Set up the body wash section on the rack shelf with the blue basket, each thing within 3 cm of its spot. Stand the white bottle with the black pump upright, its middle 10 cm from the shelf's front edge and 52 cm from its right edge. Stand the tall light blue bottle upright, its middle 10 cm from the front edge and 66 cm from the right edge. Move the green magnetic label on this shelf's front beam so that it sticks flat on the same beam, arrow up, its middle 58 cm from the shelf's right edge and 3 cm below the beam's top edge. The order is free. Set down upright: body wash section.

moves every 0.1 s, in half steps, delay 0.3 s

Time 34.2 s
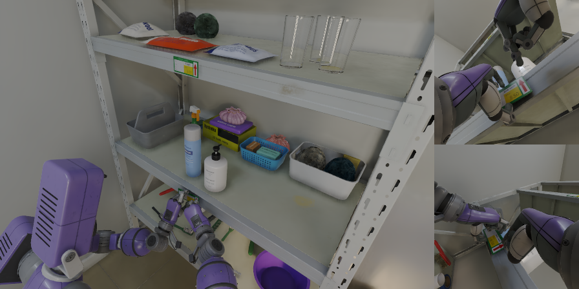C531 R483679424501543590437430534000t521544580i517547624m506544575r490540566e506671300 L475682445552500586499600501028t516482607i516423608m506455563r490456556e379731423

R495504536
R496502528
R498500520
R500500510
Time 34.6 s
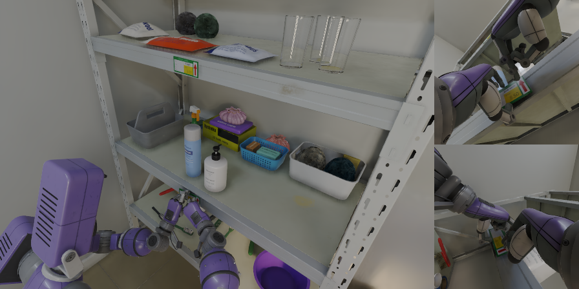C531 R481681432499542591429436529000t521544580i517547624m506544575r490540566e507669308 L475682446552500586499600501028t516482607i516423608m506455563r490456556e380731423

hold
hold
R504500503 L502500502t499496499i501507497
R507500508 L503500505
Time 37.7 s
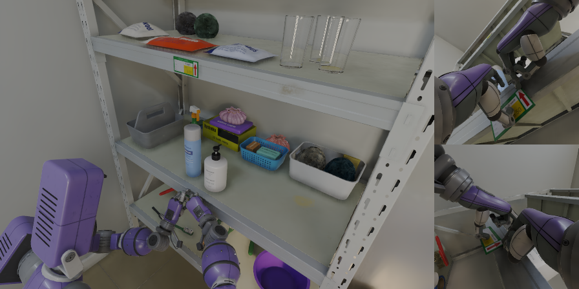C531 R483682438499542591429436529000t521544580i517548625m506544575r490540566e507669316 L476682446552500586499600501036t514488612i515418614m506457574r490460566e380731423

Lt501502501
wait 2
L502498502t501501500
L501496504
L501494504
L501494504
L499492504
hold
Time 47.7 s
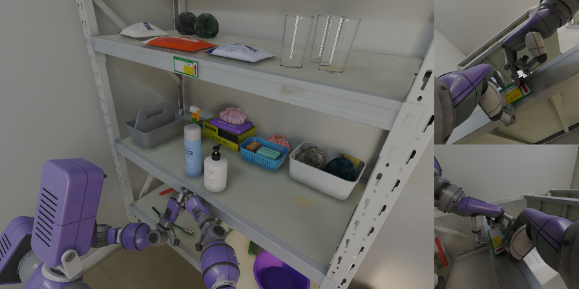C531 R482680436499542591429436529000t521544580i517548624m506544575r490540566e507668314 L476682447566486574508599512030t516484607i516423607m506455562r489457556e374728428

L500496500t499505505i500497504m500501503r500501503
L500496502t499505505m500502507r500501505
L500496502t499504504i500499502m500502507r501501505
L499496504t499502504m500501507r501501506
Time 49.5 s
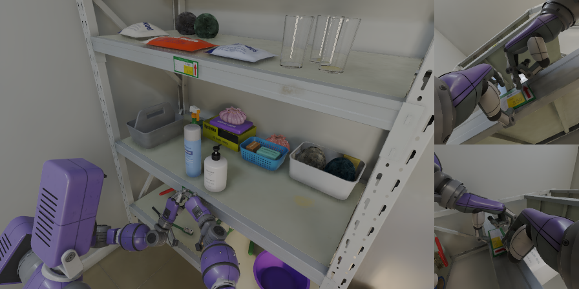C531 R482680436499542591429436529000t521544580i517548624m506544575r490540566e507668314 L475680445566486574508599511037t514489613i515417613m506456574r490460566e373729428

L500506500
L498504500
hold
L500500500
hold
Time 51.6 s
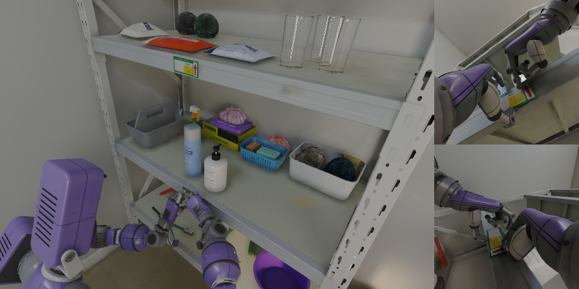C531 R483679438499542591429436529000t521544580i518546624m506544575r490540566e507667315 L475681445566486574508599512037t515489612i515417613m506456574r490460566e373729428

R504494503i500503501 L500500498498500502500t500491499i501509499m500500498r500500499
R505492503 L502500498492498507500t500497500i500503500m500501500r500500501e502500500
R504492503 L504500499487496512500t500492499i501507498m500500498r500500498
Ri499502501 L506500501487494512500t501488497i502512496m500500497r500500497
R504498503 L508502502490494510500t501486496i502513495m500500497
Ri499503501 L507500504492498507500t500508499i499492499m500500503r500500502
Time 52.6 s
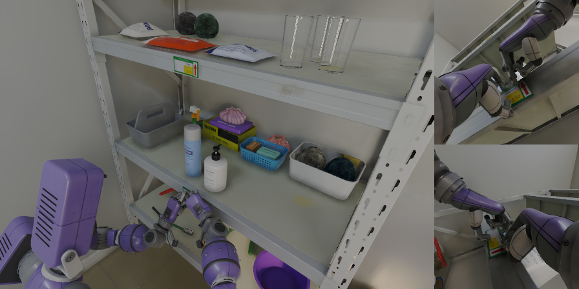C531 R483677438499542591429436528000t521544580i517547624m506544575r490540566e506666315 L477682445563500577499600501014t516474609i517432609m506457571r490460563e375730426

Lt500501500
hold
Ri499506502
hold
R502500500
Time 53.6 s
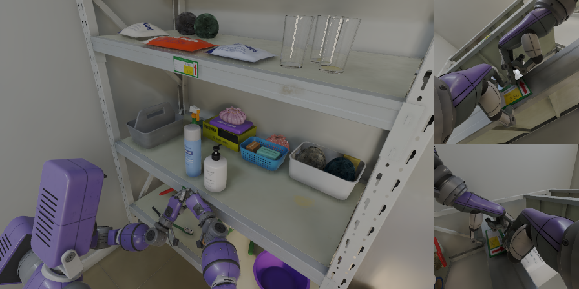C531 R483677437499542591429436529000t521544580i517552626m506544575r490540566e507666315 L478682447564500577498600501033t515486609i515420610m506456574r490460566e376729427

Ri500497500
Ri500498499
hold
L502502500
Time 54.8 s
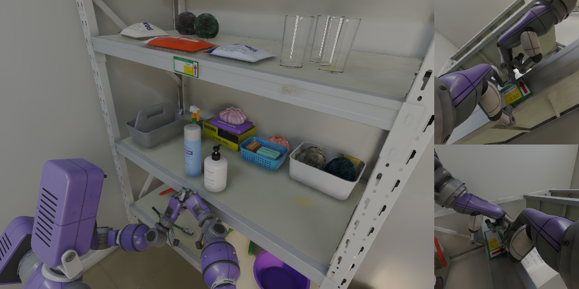C531 R483678437499542591429436529000t521544580i518547624m506544575r490540566e507667314 L478682446564500577499600500034t515487609i515420610m506457574r490460566e376730426

R500500500 L502502502
L500502500t501501500
R498500498
R498500491 L495500495
R495498485 L488500489
R495496474 L476500487t499500500
R498494461 L460500486e468506506
R499492447 L440500483t499499500e451508508
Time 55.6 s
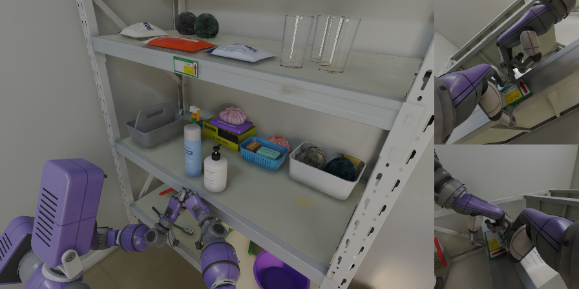C531 R482678436499542591429436529000t521544580i518547624m506544575r490540566e507667314 L477682446564500577499600500034t516487609i515420610m506457574r490460566e376730426

R500488433 L424498482e437510507
R503486425 L418500483e430508504
R503486425 L419500485e430504504
R503488435 L429500487e436502501
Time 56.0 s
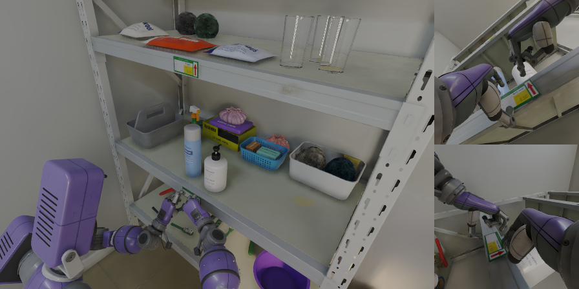C531 R482676428500541591429436529000t521544580i518547624m506544575r490540566e506666306 L469683443564500577499600500034t515487609i515420610m506457574r490460566e369732427

R501492455 L449500489e455500499
R501496474 L471500494
L488500500
R500500498
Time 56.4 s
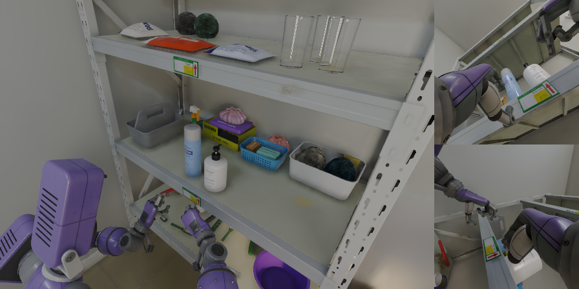C531 R483673413500541591429436529000t521544580i518547624m506544575r490540566e503666290 L452683439564500577499600500033t515486609i515420610m506457574r490460566e354733427

L500500500
hold
hold
hold
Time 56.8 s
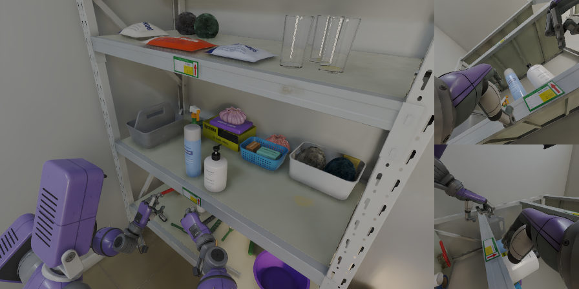C531 R483673409499541591429436529000t521544580i518547624m506544575r490540566e502666287 L448682439564500577499600500033t515486609i515420610m506457574r490460566e350733427

hold
hold
hold
hold
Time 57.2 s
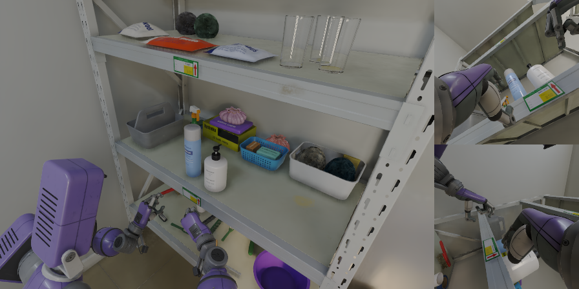C531 R483673409499541591429436529000t521544580i518547624m506544575r490540566e502666287 L448682438564500577499600500033t515486609i515420610m506457574r490460566e350733427

hold
hold
hold
hold
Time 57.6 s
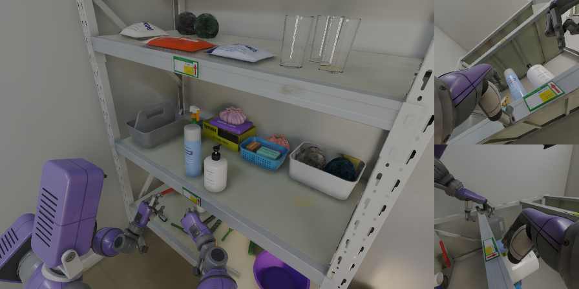C531 R483673409499541591429436529000t521544580i518547624m506544575r490540566e502666287 L448682438564500577499600500033t515486609i515420610m506457574r490460566e350733427

done
